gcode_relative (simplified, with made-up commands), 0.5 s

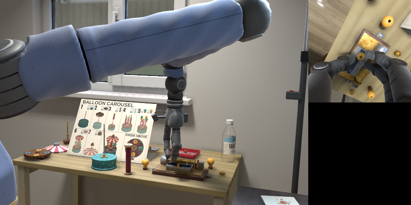R 758 -321 78, 1 1 -100, 83 56 2, 22, tips 0 -23 177, 15 21 178, -15 21 178. Camera -418 -803 446, 89 43 -14, 43 -90 2

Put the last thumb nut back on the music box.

G91 G1 X18.7 Y-35.7 Z14.9 A-0.1 B-0.3 C25.9 S24.2
